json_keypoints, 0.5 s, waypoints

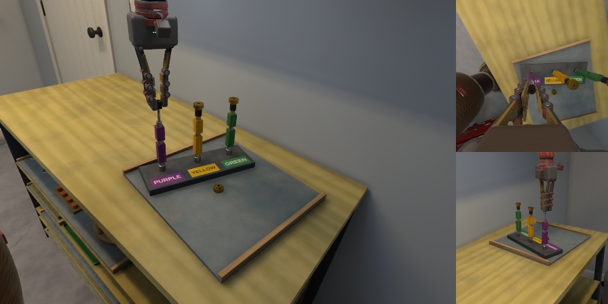R 550 -111 240, 0 0 -100, 87 -50 0, 16. Base. Camera 107 -547 496, 74 40 -54, 51 -85 8
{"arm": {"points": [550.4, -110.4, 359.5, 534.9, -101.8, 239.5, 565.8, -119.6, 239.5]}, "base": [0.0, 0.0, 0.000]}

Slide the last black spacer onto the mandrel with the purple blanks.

{"arm": {"points": [551.4, -111.4, 354.2, 537.7, -102.8, 234.3, 565.0, -118.5, 234.2]}, "base": [0.1, 0.0, 0.000]}
